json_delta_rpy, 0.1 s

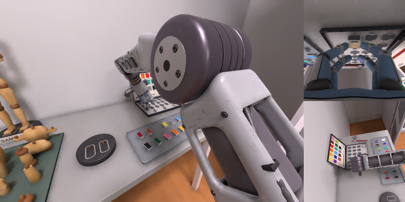R 820 412 49, 35 -30 -89, 67 75 1, 26, tips 18 -21 146, 18 22 146, -18 15 145, -18 -15 145. Base. Head 18 24. Camera 300 219 303, 87 29 -40, 31 -95 0

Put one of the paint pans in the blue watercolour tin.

{"arm": {"position": {"x": 0.1, "y": 0.0, "z": -1.0}, "grip": 0.09, "ring": {"ring_x": 0.0, "ring_y": -0.9, "ring_z": 0.8}}}
